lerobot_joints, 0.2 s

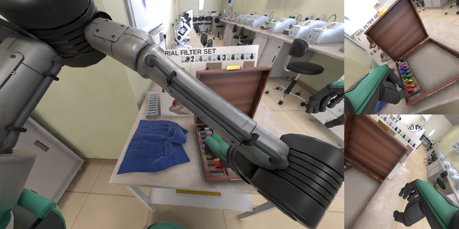R joints 82 79 -53 117 80 -72 23, 519 -295 180, 1 1 -100, 97 24 1, 40, tips 15 19 124, 21 74 125, 4 74 125, -12 75 122, -28 77 109. L joints 132 6 -105 124 82 -91 135, 360 -49 104, 2 0 -100, -94 -33 -2, 0, tips 15 -36 125, 17 -52 126, 6 -43 70, -10 -41 62, -21 -40 55. Torso joints 175. Base. Head 17 31. Camera 179 26 424, 70 25 -67, 28 -96 -6
{"right_j1.pos": 82.5, "right_j2.pos": 78.6, "right_j3.pos": -53.3, "right_j4.pos": 116.7, "right_j5.pos": 79.7, "right_j6.pos": -72.3, "right_j7.pos": 23.5, "right_grip.pos": 42, "right_thumb_x.pos": 15.2, "right_thumb_y.pos": 19.1, "right_thumb_z.pos": 124.1, "right_index_x.pos": 21.0, "right_index_y.pos": 74.1, "right_index_z.pos": 125.2, "right_middle_x.pos": 4.1, "right_middle_y.pos": 74.3, "right_middle_z.pos": 125.1, "right_ring_x.pos": -12.4, "right_ring_y.pos": 75.0, "right_ring_z.pos": 121.7, "right_little_x.pos": -27.6, "right_little_y.pos": 76.9, "right_little_z.pos": 109.4, "left_j1.pos": 132.2, "left_j2.pos": 6.0, "left_j3.pos": -104.9, "left_j4.pos": 124.2, "left_j5.pos": 81.5, "left_j6.pos": -91.1, "left_j7.pos": 135.3, "left_grip.pos": 0, "left_thumb_x.pos": 15.2, "left_thumb_y.pos": -36.0, "left_thumb_z.pos": 125.0, "left_index_x.pos": 16.5, "left_index_y.pos": -51.8, "left_index_z.pos": 125.6, "left_middle_x.pos": 6.3, "left_middle_y.pos": -43.5, "left_middle_z.pos": 69.7, "left_ring_x.pos": -10.1, "left_ring_y.pos": -41.3, "left_ring_z.pos": 61.5, "left_little_x.pos": -21.0, "left_little_y.pos": -40.2, "left_little_z.pos": 55.5, "t1.pos": 175.4, "forward.pos": 0.0, "left.pos": 0.0, "turn_left.pos": 0.0, "pan.pos": 16.8, "tilt.pos": 30.6}

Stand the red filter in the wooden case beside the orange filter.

{"right_j1.pos": 82.5, "right_j2.pos": 78.6, "right_j3.pos": -53.3, "right_j4.pos": 116.8, "right_j5.pos": 79.8, "right_j6.pos": -72.3, "right_j7.pos": 23.5, "right_grip.pos": 42, "right_thumb_x.pos": 15.3, "right_thumb_y.pos": 18.7, "right_thumb_z.pos": 124.1, "right_index_x.pos": 20.9, "right_index_y.pos": 74.0, "right_index_z.pos": 125.3, "right_middle_x.pos": 4.1, "right_middle_y.pos": 74.5, "right_middle_z.pos": 125.2, "right_ring_x.pos": -12.4, "right_ring_y.pos": 74.8, "right_ring_z.pos": 121.7, "right_little_x.pos": -27.6, "right_little_y.pos": 76.8, "right_little_z.pos": 109.4, "left_j1.pos": 130.7, "left_j2.pos": 4.5, "left_j3.pos": -106.9, "left_j4.pos": 124.1, "left_j5.pos": 79.7, "left_j6.pos": -90.9, "left_j7.pos": 137.8, "left_grip.pos": 0, "left_thumb_x.pos": 16.6, "left_thumb_y.pos": -41.8, "left_thumb_z.pos": 123.5, "left_index_x.pos": 16.6, "left_index_y.pos": -51.5, "left_index_z.pos": 124.7, "left_middle_x.pos": 6.3, "left_middle_y.pos": -43.5, "left_middle_z.pos": 70.2, "left_ring_x.pos": -10.2, "left_ring_y.pos": -40.8, "left_ring_z.pos": 62.2, "left_little_x.pos": -20.6, "left_little_y.pos": -40.3, "left_little_z.pos": 55.3, "t1.pos": 175.4, "forward.pos": 0.0, "left.pos": 0.0, "turn_left.pos": 0.0, "pan.pos": 16.7, "tilt.pos": 30.6}
